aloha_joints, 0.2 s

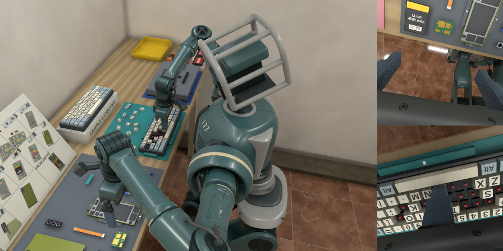R joints 121 49 -120 134 -80 73 78, 321 -177 43, 0 0 -100, 0 100 0, 0. L joints 10 111 18 125 -57 99 -141, 288 344 204, 0 0 -100, 0 -100 0, 110. Torso joints 263. Base. Camera 35 795 887, 14 -76 -64, -97 -22 4
[0.169, 1.935, 0.309, 2.177, -0.993, 1.731, -2.461, 1.00, 2.108, 0.862, -2.095, 2.334, -1.389, 1.270, 1.357, 0.00, 0.263, 0.000, 0.000, 0.000]

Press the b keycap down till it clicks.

[0.169, 1.938, 0.311, 2.174, -0.989, 1.733, -2.462, 1.00, 2.119, 0.860, -2.076, 2.312, -1.356, 1.292, 1.335, 0.22, 0.262, 0.000, 0.000, 0.000]
